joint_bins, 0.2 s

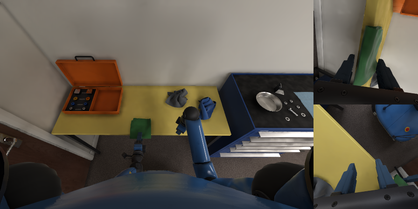R joints -9 -5 112 4 -104 -47, 410 -148 112, 5 8 -100, -84 54 0, 44. L joints -43 -22 80 -96 -39 26, 396 114 7, 93 -1 -36, 36 0 93, 50. Torso joints 775. Base. Head 0 57. Camera 100 0 887, 54 0 -84, 0 -100 0

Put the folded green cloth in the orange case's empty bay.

128 128 128 128 128 128 119 132 129 128 126 132 127 136 128 128 128 128 128 128
